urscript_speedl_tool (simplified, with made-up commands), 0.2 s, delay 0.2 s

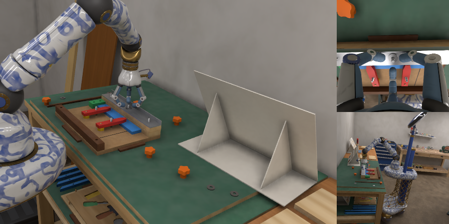R -116 513 1233, -1 100 0, 10 0 -99, 33, tips 0 -26 132, 21 12 133, -21 12 133. Base. Camera 593, 3 39 92, 100 -8 0

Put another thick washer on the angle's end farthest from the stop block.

speedl(in_tool([0.112, 0.178, -0.024, 0.00, 0.00, 0.00]), a=5)
rq_move(189)
set_thumb([0.000, 0.007, 0.002])
set_index([0.000, 0.000, 0.000])
set_middle([0.000, 0.000, 0.000])
set_base([0.000, 0.000, 0.00])
